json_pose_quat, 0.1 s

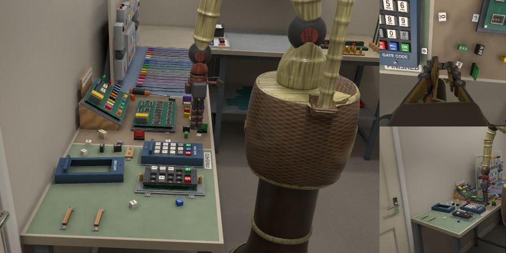R 393 0 93, 0 -1 -100, 25 -97 1, 17. Base. Camera 284 1449 797, 8 -89 -44, -99 -11 5
{"arm": {"position": [0.393, 0.000, 0.093], "rotation": [0.008, 0.992, 0.127, 0.000], "gripper": 0.017}, "base": [0.000, 0.000, 0.000]}

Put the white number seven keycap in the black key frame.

{"arm": {"position": [0.402, 0.070, 0.093], "rotation": [0.001, 0.993, 0.114, 0.004], "gripper": 0.008}}
